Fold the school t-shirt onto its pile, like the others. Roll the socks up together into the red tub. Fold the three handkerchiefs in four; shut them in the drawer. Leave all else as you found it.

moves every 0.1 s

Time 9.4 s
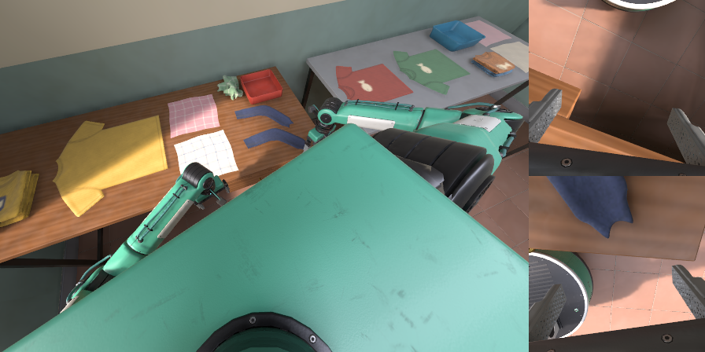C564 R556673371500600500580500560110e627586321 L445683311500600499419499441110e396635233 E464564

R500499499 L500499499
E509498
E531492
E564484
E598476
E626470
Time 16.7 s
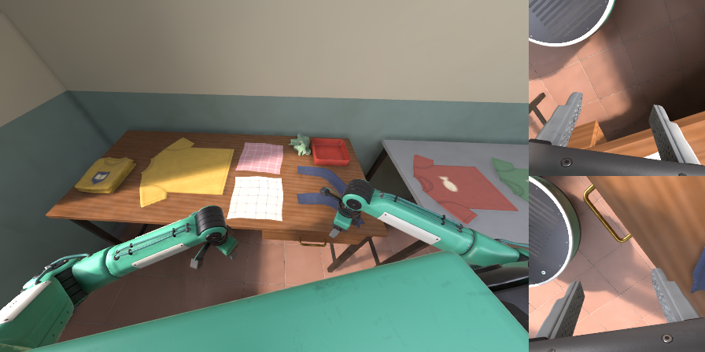C549 R564664326501600500549500587065e641608271 L462666305500600500421500561065e377624271 E489549

R468496497500482500500 L485493484500518500500
R468496498500482500495 L484493485500517500495
R468496498500482500500 L484494485500517500500
R469497499500482500495 L485495484500518500495e481484494
R469497499500482500500 L485496484500518500500
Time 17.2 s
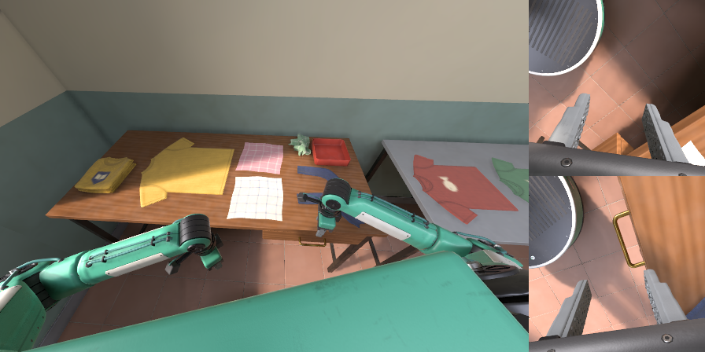C549 R548662325501600500519500598055e630619281 L454663297500600501445500583055e367617267 E489549

R469498499500483500495 L485496484500518500495
R469498499500482500500 L485497483499518500500
R470498499500482501496 L486497483500518500497
R472499499500484501500 L487498485500516500500
R476499499500487500500 L489499487500514500500
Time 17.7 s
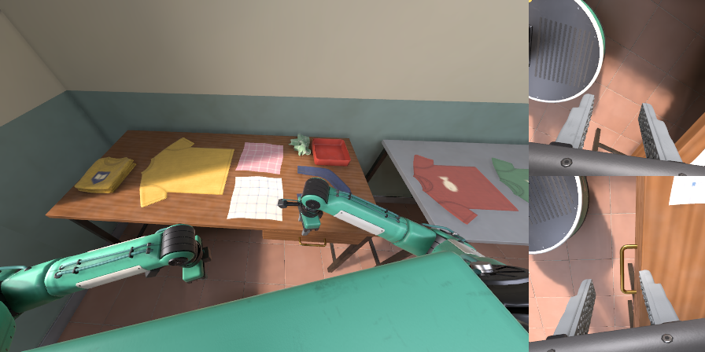C549 R533662325500600500488500599046e618625290 L447662289500600500473500596047e359610261 E489549

R483499499500490500500e487502514 L492499490500510500500
R490499500500494500500 L496499493500506501500
hold
R499499499 L500500499500501500497
L500499499500500500497
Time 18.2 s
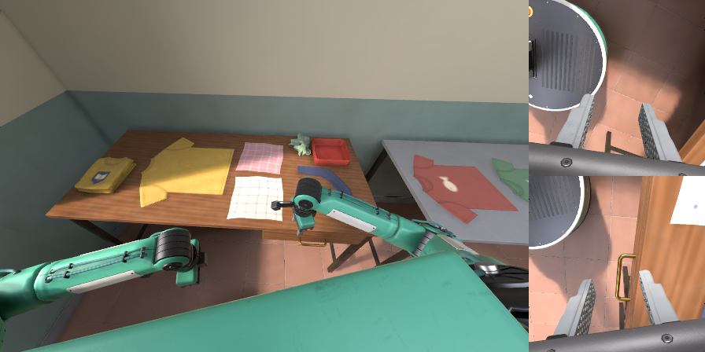C549 R529662325500600500481500598046e614626294 L445662287500600500481500598047e357608259 E489549

hold
hold
hold
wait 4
R501499498
hold
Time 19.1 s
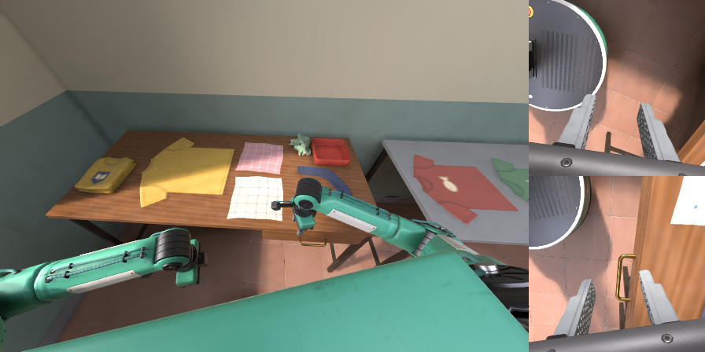C549 R529662325500600500481500598046e614626294 L445662287500600500480500598044e357608259 E489549

hold
hold
B501501499
B504506498
B509512496
R498499500 L498500499 B514519493
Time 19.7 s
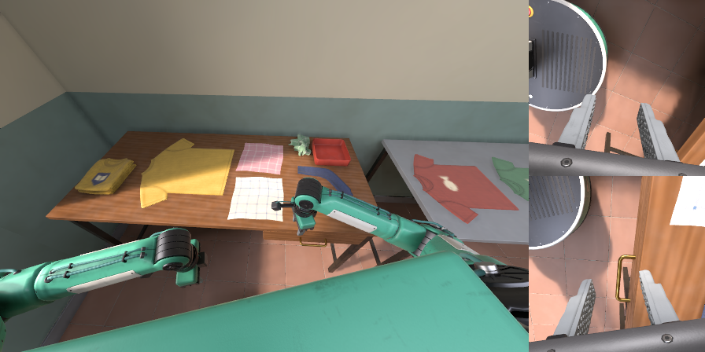C549 R529662326500600500481500598046e613626295 L444662287500600500480500598044e355608260 E489549

B519525491
R498499500500499500500 B524532489
B528537487
B531542485
B534546483
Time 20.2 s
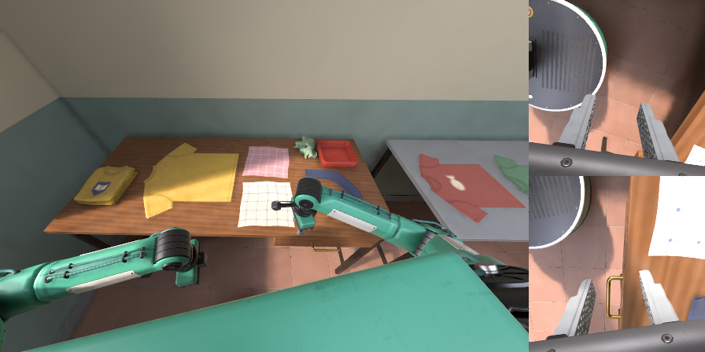C549 R529662326500600500480500598046e614626294 L445662287500600500480500598044e356608259 E489549

B538550482
B541553481
B543556480
B544558478
B545559478
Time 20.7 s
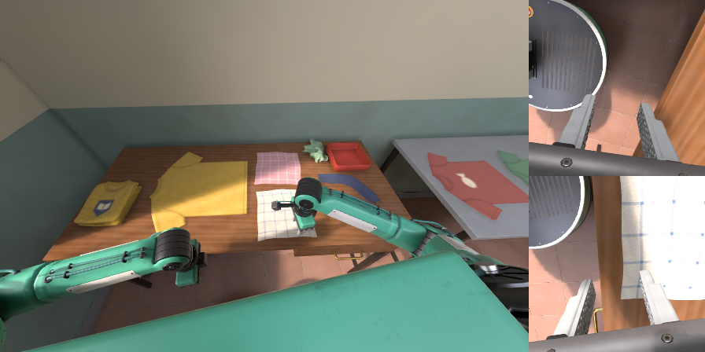C549 R529662325500600500480500598046e614626294 L445662287500600500480500598044e356608259 E489549

B545559479
B544559479
B543558479
L501499499 B542556480
B541553481
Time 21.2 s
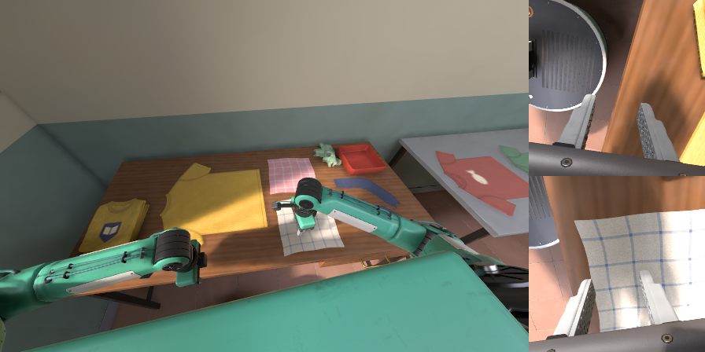C549 R529662325500600500480500598046e615626294 L445662287500600500480500598044e357608259 E489549

R501500499 B538550482
B535546483
B531542485
B527536487
B523530489
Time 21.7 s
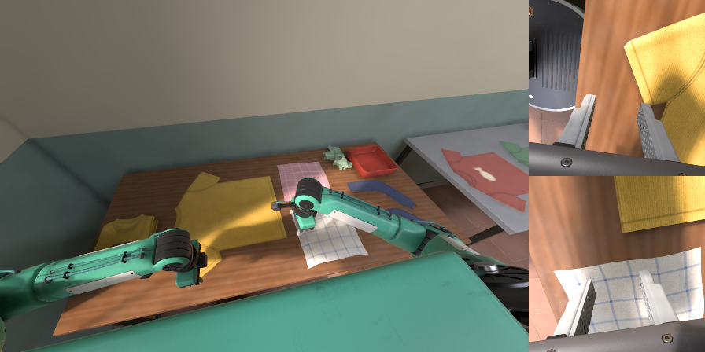C549 R530662325500600500480500598046e615626294 L445662287500600500480500598044e358608259 E489549

B519525491
B514519493
B508512495
hold
hold
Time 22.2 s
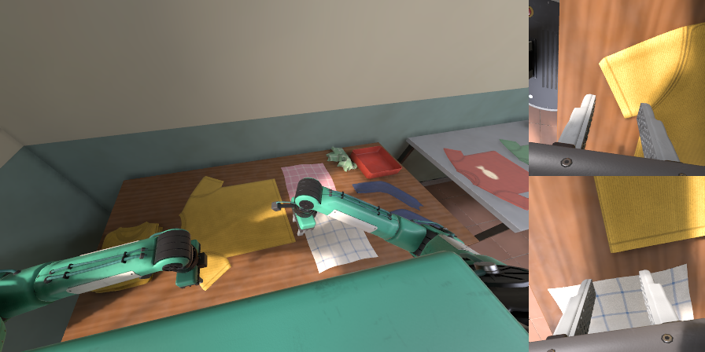C549 R530662325500600500480500598046e616626294 L445662286500600500480500598044e358608259 E489549

hold
hold
hold
hold
hold
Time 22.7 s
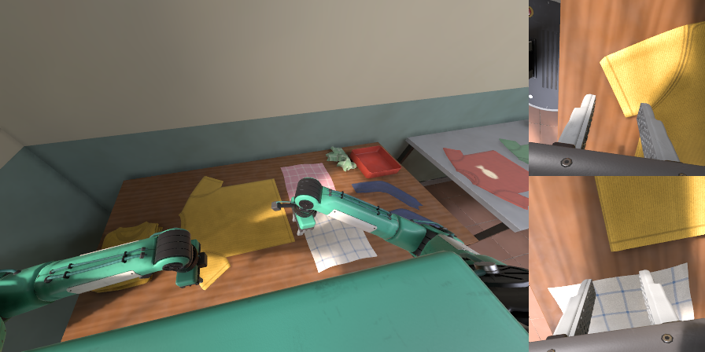C549 R529662325500600500480500598046e615626294 L445662287500600500480500598044e357608259 E489549

hold
E501501
E511514
E529537
E545556
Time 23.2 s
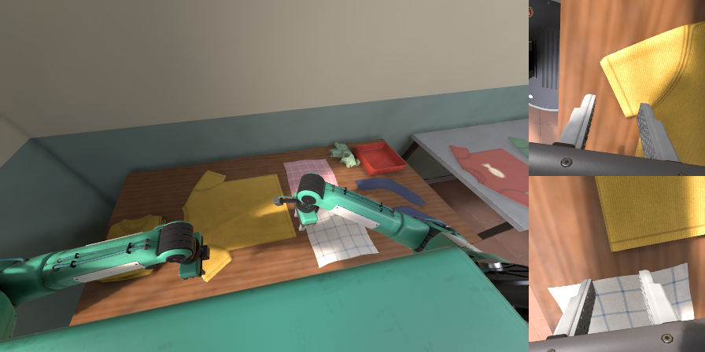C552 R533661325500600500484500599046e617625290 L447661289500600500484500599044e358607265 E491551

E546557
hold
hold
hold
hold
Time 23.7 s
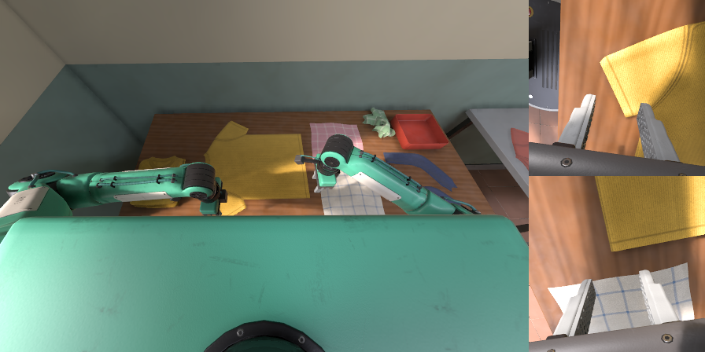C563 R547658321500600500499500600046e625622274 L457658299500600500500500600044e365604289 E500563

hold
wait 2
R499502500 L500502499
R499506500500500500497 L500506500
R498512500 L500512500
R497517501 L500517500
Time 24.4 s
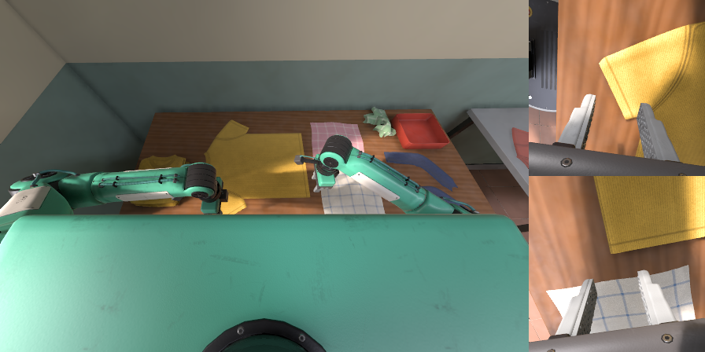C563 R547660321500600500499500600043e624622273 L457660300500600500500500600044e365605289 E500563

R495522502 L501522500
R494525503 L501526501
R494527502 L500527501
R495527502501500500497 L500527501500499500497
R495527502 L500527501
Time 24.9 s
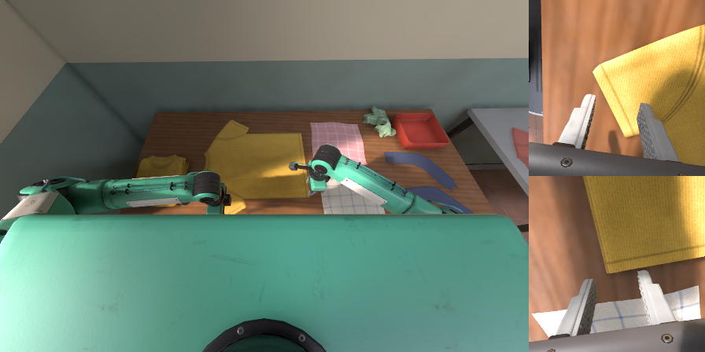C563 R544674323500600500499500600040e621626272 L457674300500600500499500600042e366609286 E500563

R495526503 L501526501
R495524503 L501524501
R496520502 L501520500
R497514501 L500514500
R498508500 L500508499
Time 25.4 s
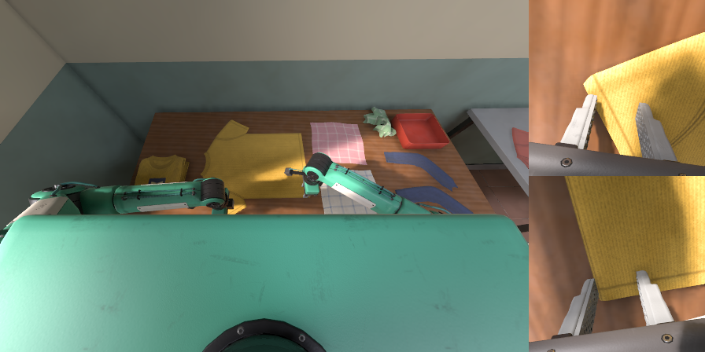C563 R542685324500600500499500600040e618629271 L457685301500600500499500600041e368613284 E500563

R499503500 L500504499
hold
L500499500
R500499499
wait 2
R500501499 L500501499
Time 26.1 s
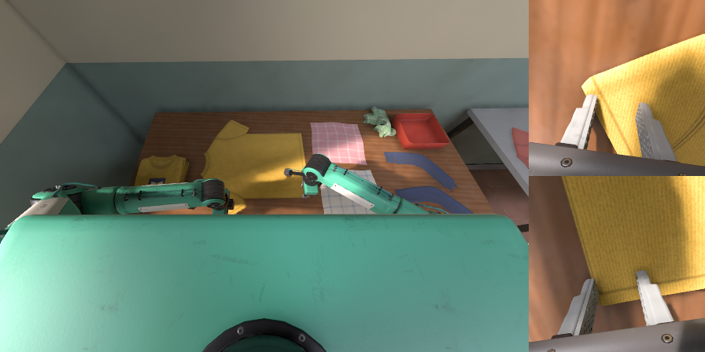C563 R541686324500600500499500600040e617629271 L457686301500600500499500600041e368613284 E500563

R500502499 L500502499
R500504499 L500504499
R500505499 L500505499501500500497
R500505499 L500505499
R500505499 L500506499
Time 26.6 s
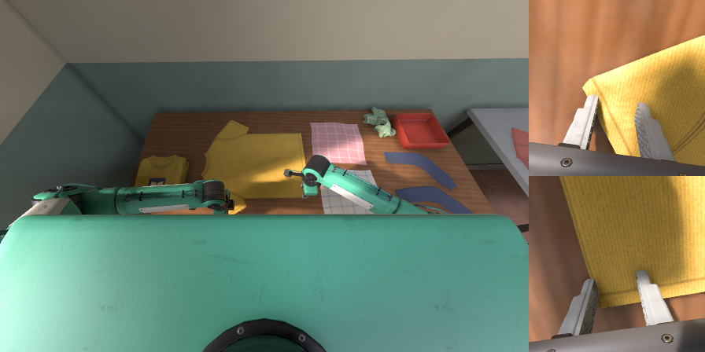C563 R541688325500600501499499600040e617630271 L457688301500600500499500600038e368614284 E500563

hold
hold
hold
L500506500500500500503
hold
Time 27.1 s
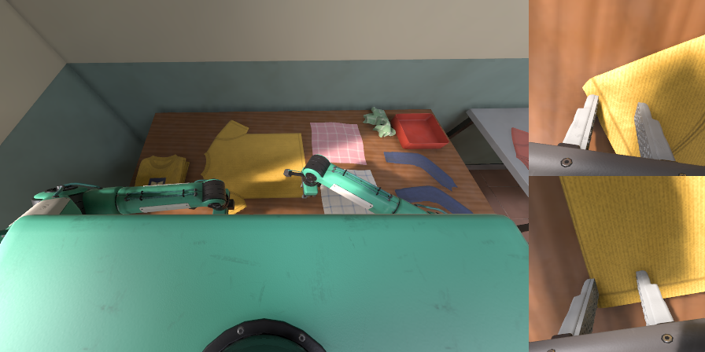C563 R541688325500600501499499600040e617630271 L458688302500600500499500600041e369614285 E500563

hold
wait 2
R500503500499500500494 L499504500501500500494
R500502502499500500490 L499502501501500500490
R500501503 L499502503
R500501502500500500495 L500502503500499500494
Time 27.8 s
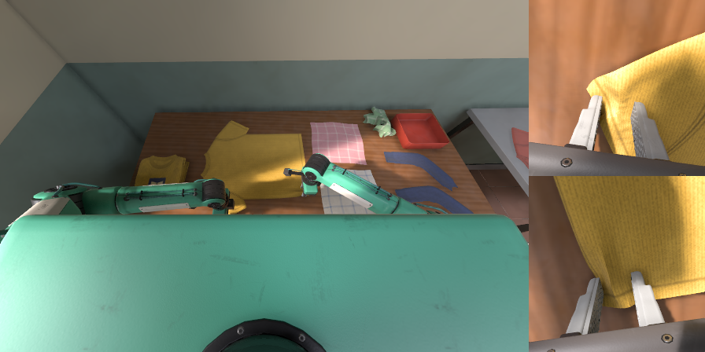C563 R541688325500600500499500600030e617630271 L457687302500600500500500600031e369613284 E500563

R500502502 L500502503
R500502502500499500495 L500502503501500500494
R501501502 L499502503
R501501502500500500495 L499502503500500500495
R501502503 L499502503
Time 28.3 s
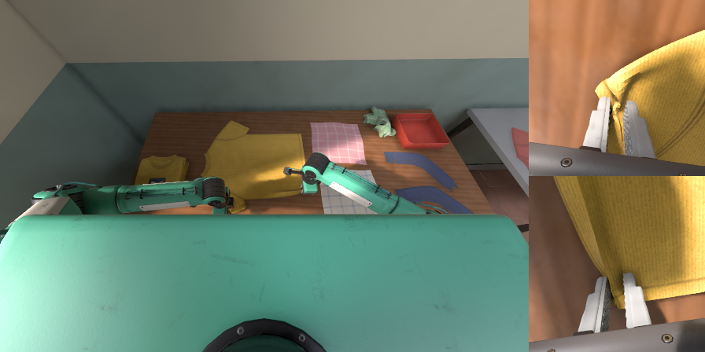C563 R541688327500600501499499600015e616630272 L457687304500600500499500600015e369613285 E500563

R500502503500500500495 L500502503500500500495
R500502502 L500502503
R500502502499500500497 L500502503501500500497
R501502502 L499502503
R501502502500500500503 L499502503
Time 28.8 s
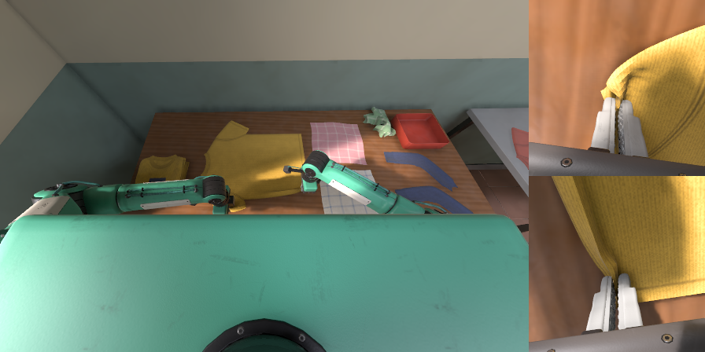C563 R541688328500600500499500600005e616630273 L457687305500600500499500600005e369613285 E500563

R501502502
hold
R500502500500501500497
hold
R501502500500500500500
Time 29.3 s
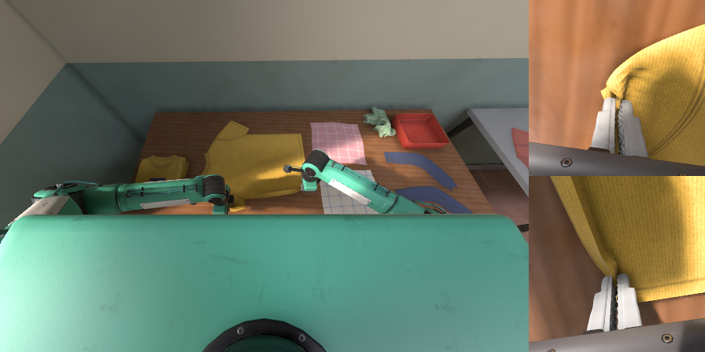C563 R541688329500600500499500600004e615630273 L457687306500600500499500600005e369613285 E500563

hold
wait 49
R501500500 L500499501
R501498500 L500496502
R501495501 L499489503
R501491501 L499483505
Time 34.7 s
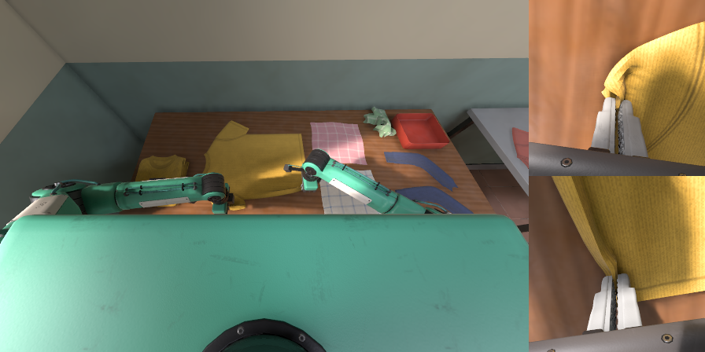C563 R541686329500600500499500600004e616629273 L457684307500600500499500600005e369612285 E500563

R501489502 L499479507
R501489503 L499477509e499489510
R500490504 L499477512e499488512
R500490504 L500478515
R500491505 L499479516
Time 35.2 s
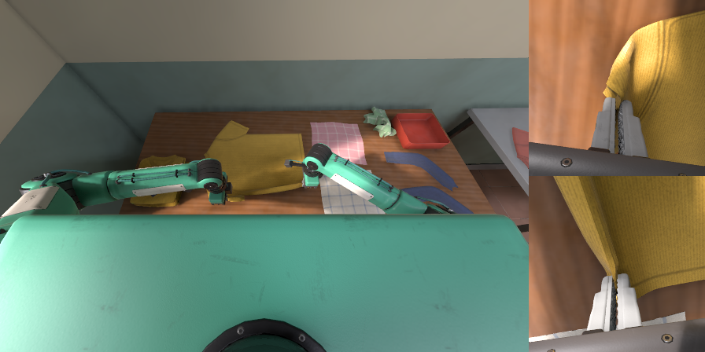C563 R542681331500600500499500600004e616628275 L457673313500600500499500600005e367607290 E500563

R501491505 L499480517
R500493506 L499482519
R500494506 L500484520
R500494506 L500485521
R501494506 L500486522
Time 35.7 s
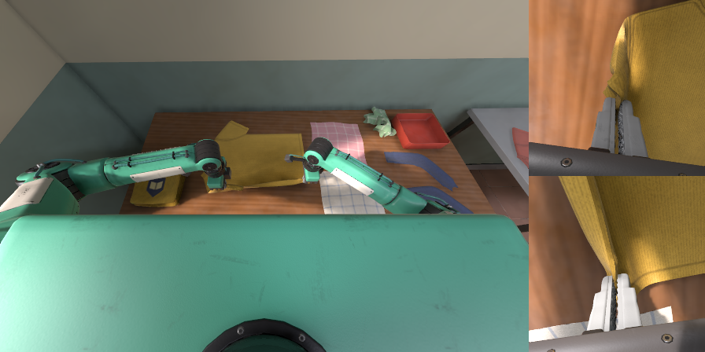C563 R542678335500600500499500600004e615627278 L456664324500600500499500600005e368603295 E500563

R501495507 L499488523
R501496508 L499489524
R500497508 L499491525
R500498508 L499495524
R500499508 L500499524
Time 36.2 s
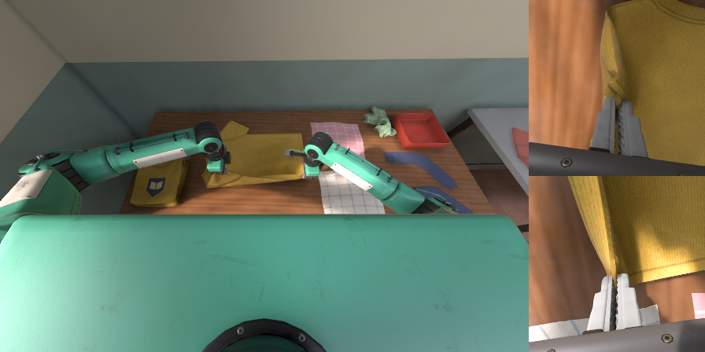C563 R542676339500600500499500600004e614626280 L456661337500600500499500600005e370600299 E500563

R500500508 L500502524
R500502507 L500505522
R500503506 L500506518
R500502504 L500505513
R500501503 L499503508
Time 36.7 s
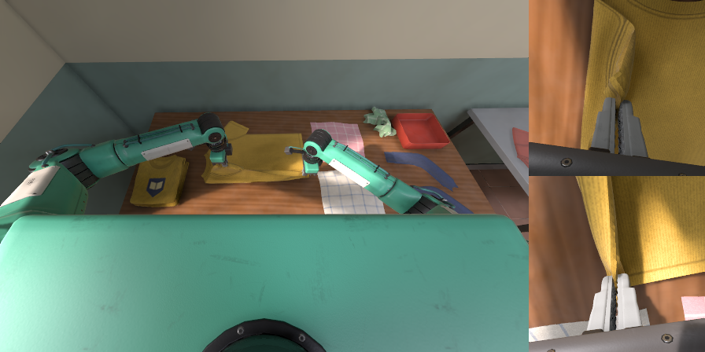C563 R542678343500600500499500600004e613626282 L456663346500600500499500600005e374600303 E500563

L500501503
hold
hold
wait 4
R500500499 L500501501
R500501499 L500503504
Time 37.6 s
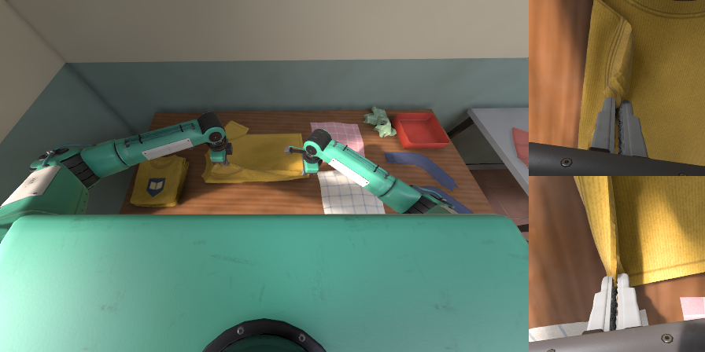C563 R542678343500600500499500600004e613626283 L456664347500600500499500600005e374600303 E500563

R500502500 L500507508
R501503500 L500511511
R501505501 L500514514
R500506501 L500516516
R499506501 L500517517
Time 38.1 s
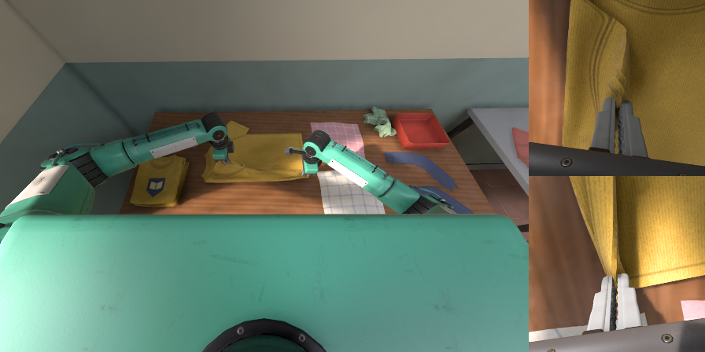C563 R542680344500600500499500600004e612627282 L456670354500600500499500600005e378602305 E500563

R500505501 L500518516
R501505501 L500519515
R501506501 L500519514
R500506501 L499518512
R500505501 L500515510
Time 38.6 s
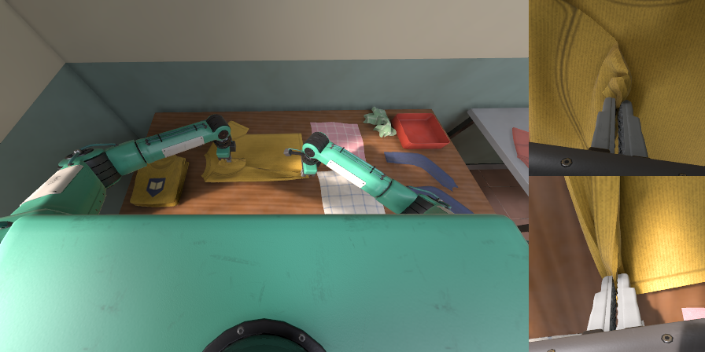C563 R542684345500600500499500600004e611628282 L456680362500600500499500600005e383606306 E500563

R500503500 L500511507
R500502500 L500506504
L500502501
hold
hold
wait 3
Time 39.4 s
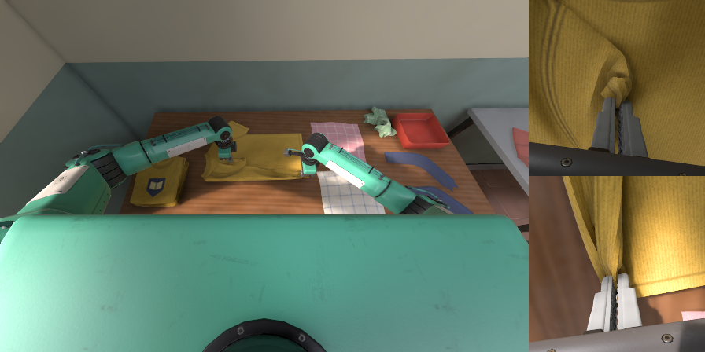C563 R542685345500600500499500600004e611628282 L456684364500600500499500600005e385607307 E500563

R500499501500500500510 L500500501500500500504e503497504
R500500502500500500513 L500500503500500500512
R500500504 L500500504
R500500504500500500509 L499500503500500500509
R500499504 L499500504
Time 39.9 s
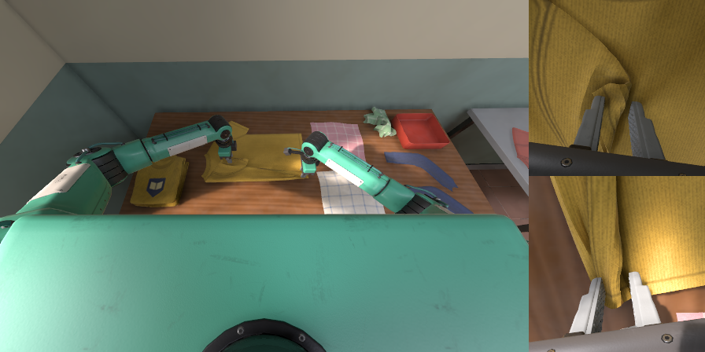C563 R542685347500600500499500600026e610628283 L456684366500600500499500600026e386606308 E500563

R500499503501500500508 L500500504500500500508
R500499503 L500500503
R500499503500500500500 L500500503
hold
R500499501
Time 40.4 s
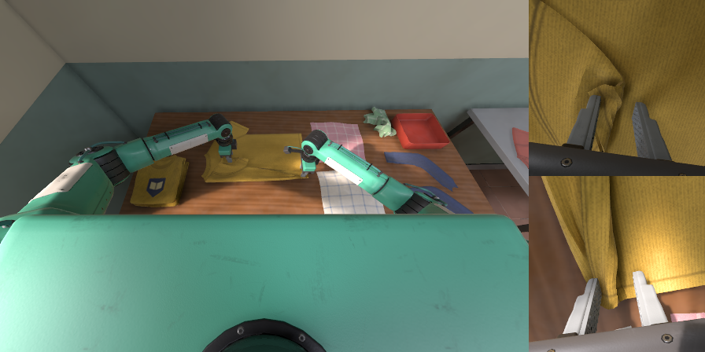C563 R542685348500600500499500600034e609628284 L456685368500600500499500600034e387606309 E500563

hold
hold
hold
R500500501 L500499501
R500500504 L500499504
R499499508 L500500508
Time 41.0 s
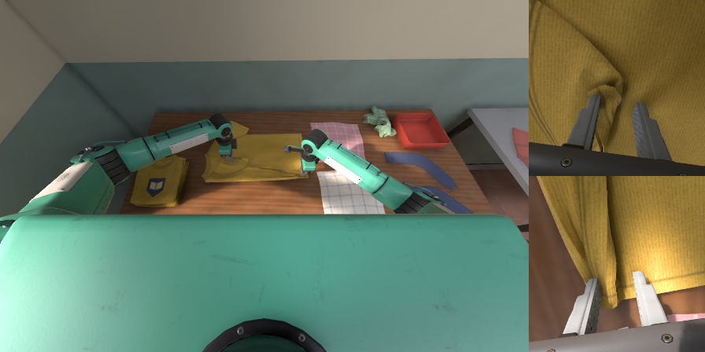C563 R542685350500600500499500600034e609628285 L456685369500600500499500600034e388606309 E500563

R499499512 L500500511
R500500515 L500500515
R500500517 L499499518
R500499518 L500499518
R500499519 L500499518
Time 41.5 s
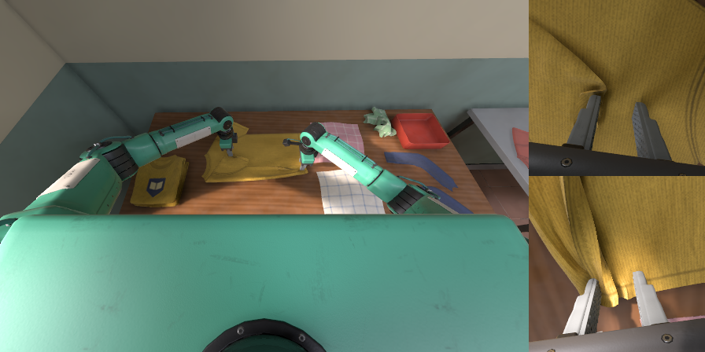C563 R542686359500600500499500600034e605627290 L456685378500600500499500600034e393606312 E500563

R500498519 L500499518
R499498519 L500498519
R499497518 L499497519
R500496518 L500496518
R500496516 L500496515
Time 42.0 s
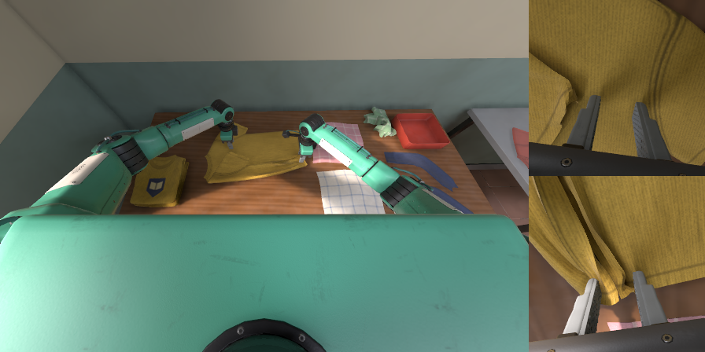C563 R542685369500600500499500600034e601625296 L455684388500600500499500600034e399604316 E500563

R500494514 L500494514501500500503
R500491512 L500491513
R500489512 L500488512
R499486512 L500486511
R499484510500500500503 L500484511
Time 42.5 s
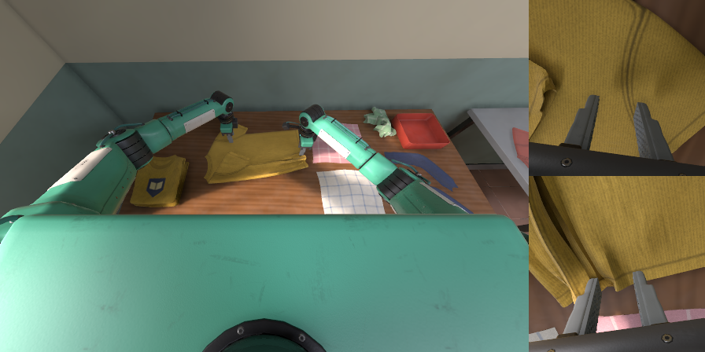C563 R541680376500600500499500600035e598622301 L455679395501600500499500600037e403602320 E500563

R498480509 L500481510
R499479508 L500480508500500501503
R499480507 L500480506
R499482505 L500481505
R499486503 L500486503
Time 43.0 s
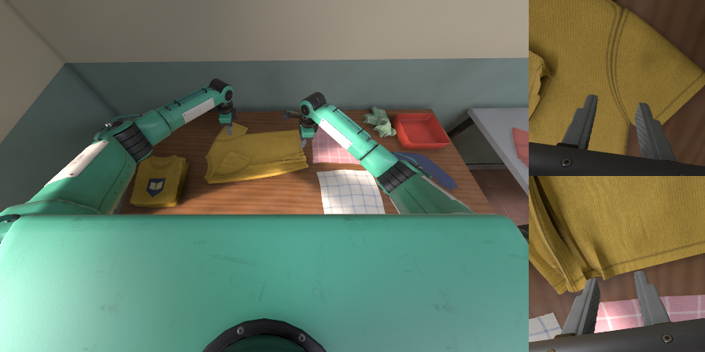C563 R541670380500600500499500600037e597618305 L456670399500600500499500600040e404597322 E500563

R499490502 L500491501e503493504
R500495500
hold
hold
hold
R501499495500500500497
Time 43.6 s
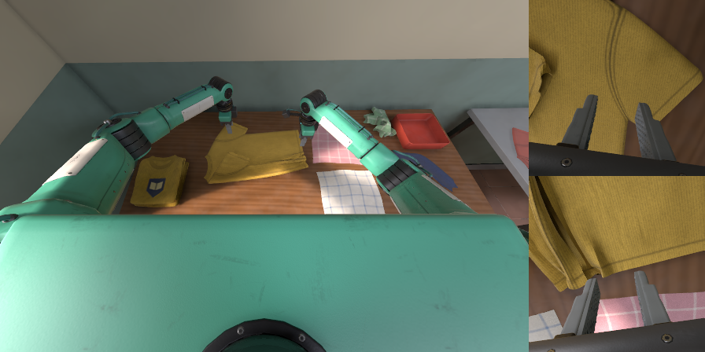C563 R541669380500600500499500600037e597618305 L456669399500600500499500600040e404596323 E500563

R501499490500500500489
R502499482
R502500475501500500489
R502502471
R503502470500500500492
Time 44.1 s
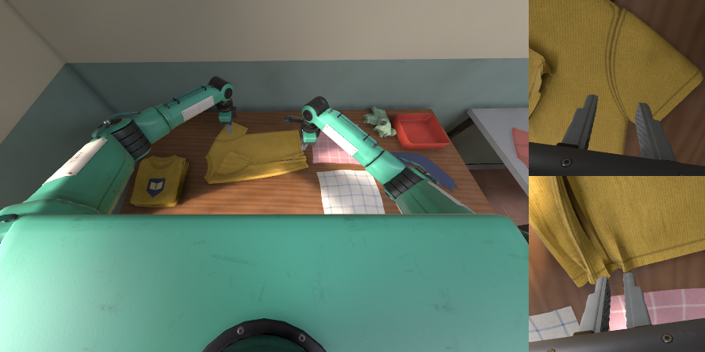C563 R542669371500600501499499600015e602620299 L456669399500600500499500600040e404596323 E500563

R502503472
R502505475499500500495
R502509479
R503514481
R502521486
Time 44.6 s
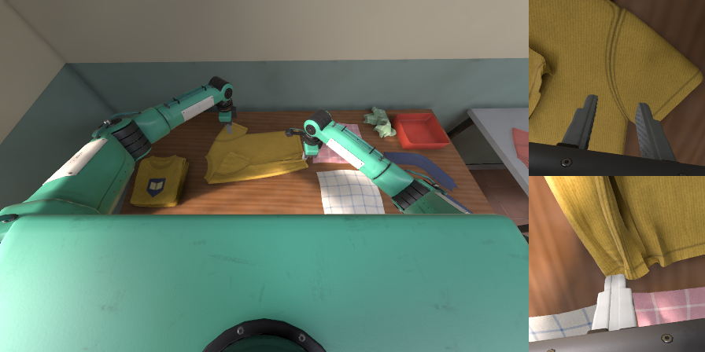C563 R543674359500600500499500600000e608623292 L456669399500600500499500600040e404596323 E500563

R501527490
R500526495
R499522498
R499515501
R500509501
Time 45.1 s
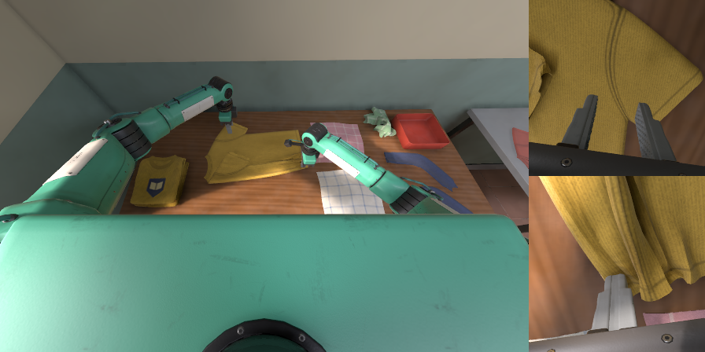C563 R543686356500600500499500600000e607627288 L456669399500600500499500600040e404596323 E500563

R500504500
hold
hold
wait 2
R500499497
R500499495
